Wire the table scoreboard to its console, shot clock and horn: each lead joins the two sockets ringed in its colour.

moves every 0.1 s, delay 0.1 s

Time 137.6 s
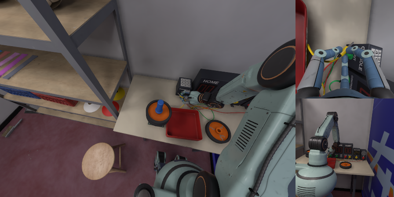C559 R564661348458572555551468580013t500485646i510506645m486508647e573536284

R552494484499512499500
R553495485499512499500m503498499
R552497486500512498500
R552501485500512498500
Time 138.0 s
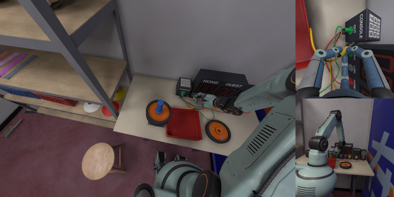C559 R590657340471573562566468568013t500485646i510506645m486509647e583533275

R553503485500512498500t500504499i499500500
R552504486500512498500
R552506486500512499500
R553508486500513499500m504496498
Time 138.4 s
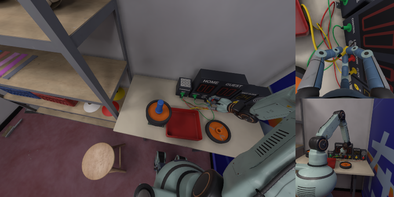C559 R611658334482573566575466557012t500486646i510506645m487509647e590535271

R554508487500513499500
R554508487501514499500
R554509487501514499500
R552509488501514499500t500503498i499499499m505496497
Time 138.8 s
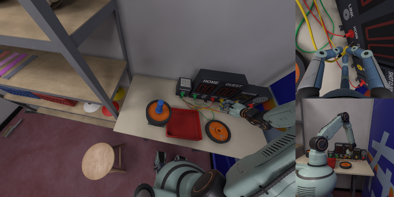C559 R635662328496573568584466542012t500486646i510506645m487509647e600540267

R549509489501513499500t500505498i498498499m506495497
R545510491501512500500i497498499m507495497
R539511494501511500500t500506498
R531511499501508499500t500505498i499500500m505495497
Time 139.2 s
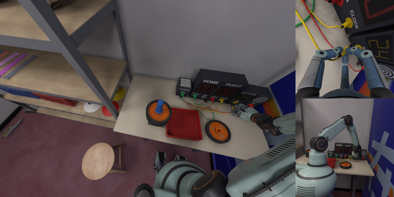C559 R657666323509572569590465525010t500486646i509505644m487509647e609546264

R522510504501506499500t500504498i501501501m504495498
R513509508t500503498i502501501m503495498
R507507510
R503504509t500502499i502501501m503496498
